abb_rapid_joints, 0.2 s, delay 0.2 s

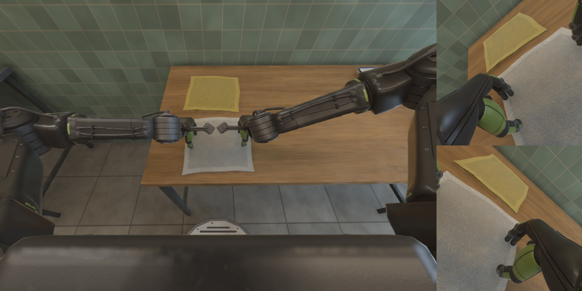R joints 101 30 -126 120 39 -65 111, 454 -95 37, 2 2 -100, 100 1 2, 47, tips 15 16 125, 24 78 125, 6 78 125, -10 41 66, -21 39 60. L joints 76 41 -97 121 34 -76 91, 446 101 34, 0 -5 -100, -100 1 0, 47, tips 15 -16 125, 24 -78 125, 6 -78 125, -10 -40 66, -21 -40 59. Torso joints 406. Base. Head 0 57. Camera 93 0 541, 54 0 -84, 0 -100 0
T_ROB_R: MoveAbsJ [100.8,29.6,-126.5,120.1,38.9,-64.7,111.0], vmax, fine, tool0;
T_ROB_R: g_MoveTo 46.9;
T_ROB_R: Set_thumb [14.8,15.9,124.7];
T_ROB_R: Set_index [23.5,77.7,125.5];
T_ROB_R: Set_middle [6.4,77.8,125.3];
T_ROB_R: Set_ring [-9.8,40.5,66.0];
T_ROB_R: Set_little [-21.4,39.1,59.5];
T_ROB_L: MoveAbsJ [75.7,40.7,-97.4,121.5,34.4,-76.5,90.6], vmax, fine, tool0;
T_ROB_L: g_MoveTo 47.2;
T_ROB_L: Set_thumb [15.0,-15.8,124.8];
T_ROB_L: Set_index [24.1,-77.9,125.4];
T_ROB_L: Set_middle [6.3,-78.1,125.1];
T_ROB_L: Set_ring [-10.0,-39.8,66.0];
T_ROB_L: Set_little [-21.5,-39.5,59.2];
Set_torso [405.6];
Set_base [0.0,0.0,0.0];
Set_head [-0.1,57.2];

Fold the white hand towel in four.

T_ROB_R: MoveAbsJ [99.3,29.5,-126.5,119.3,37.4,-64.4,111.7], vmax, fine, tool0;
T_ROB_R: g_MoveTo 47.0;
T_ROB_R: Set_thumb [14.9,15.7,124.7];
T_ROB_R: Set_index [23.5,77.4,125.4];
T_ROB_R: Set_middle [6.3,77.5,125.2];
T_ROB_R: Set_ring [-10.0,40.5,65.4];
T_ROB_R: Set_little [-20.7,39.2,58.9];
T_ROB_L: MoveAbsJ [74.5,40.5,-97.9,120.8,33.0,-75.8,90.9], vmax, fine, tool0;
T_ROB_L: Set_index [24.0,-77.2,125.3];
T_ROB_L: Set_middle [6.2,-77.3,125.0];
T_ROB_L: Set_ring [-10.1,-39.8,66.0];
T_ROB_L: Set_little [-21.0,-39.6,58.6];
